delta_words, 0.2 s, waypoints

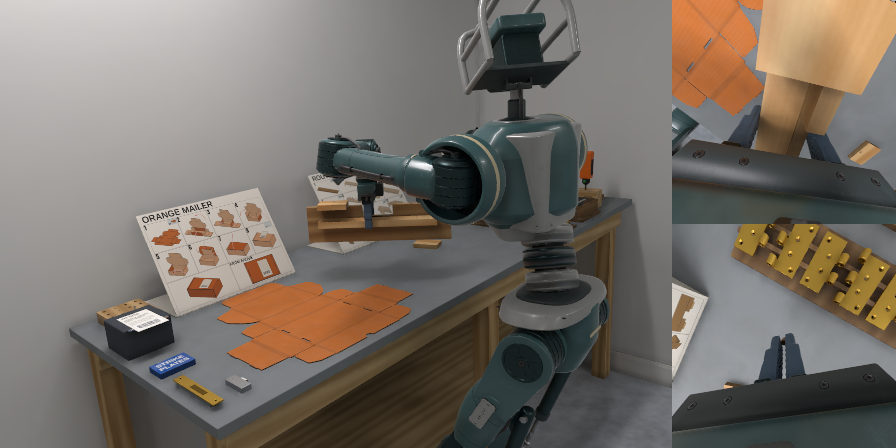R 447 441 2024, 3 94 34, 100 -1 -7, 6. L 65 413 1605, 0 100 -1, 15 1 99, 58. Base. Camera 590, -2 25 97, 100 8 0

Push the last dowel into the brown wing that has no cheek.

R right 0 close 6 L left 1 up 2 near 1 tipaway 0 close 40 B501499499
